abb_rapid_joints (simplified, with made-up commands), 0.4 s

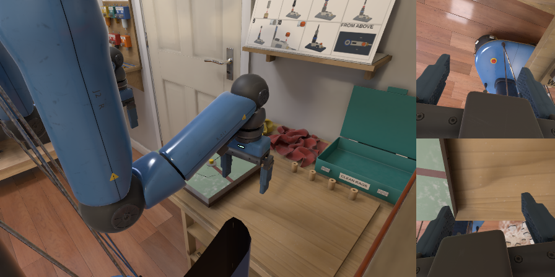R joints 11 -7 121 1 -114 -13, 372 -270 911, 0 1 -100, 4 -100 -1, 94. L joints 8 -3 117 0 -114 -8, 400 260 912, 0 0 -100, 0 -100 0, 94. Torso joints 741. Base. Camera -60 -523 1318, 66 56 -50, 63 -78 -4
T_ROB_R: MoveAbsJ [11.1,-7.2,121.0,0.9,-113.7,-13.2], v10, fine, tool0;
T_ROB_R: g_MoveTo 94.0;
T_ROB_L: MoveAbsJ [7.9,-3.1,116.8,0.0,-113.7,-7.9], v10, fine, tool0;
T_ROB_L: g_MoveTo 94.0;
Set_torso [741.1];
Set_base [0.0,0.0,0.0];

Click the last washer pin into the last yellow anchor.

T_ROB_R: MoveAbsJ [11.8,-7.2,120.9,0.4,-113.7,-14.1], v20, fine, tool0;
T_ROB_L: MoveAbsJ [7.9,-3.1,116.9,0.0,-113.7,-7.9], v10, fine, tool0;
